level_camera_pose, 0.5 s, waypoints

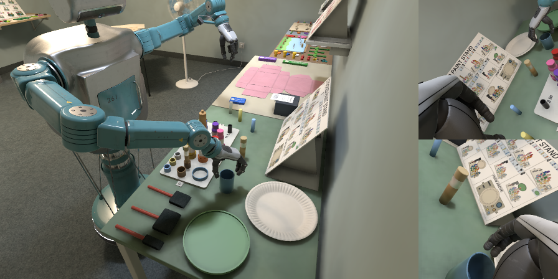R 57 581 572, 1 100 0, 96 -1 28, 60, tips 15 10 124, 21 85 126, 4 84 125. L 80 346 1056, 0 100 0, -65 0 76, 12, tips 15 -28 124, 15 -66 125, 6 -43 74. Base. Camera 1419, -1 61 79, 100 1 0
R514645393501600500596499528060t500500500i500500500m500500500 L520587514500600500435500576012t500500500i500500500m500500500 B500500500

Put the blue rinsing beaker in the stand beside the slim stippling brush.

R514650393501600500596499528045t500507500i500493500m500490500
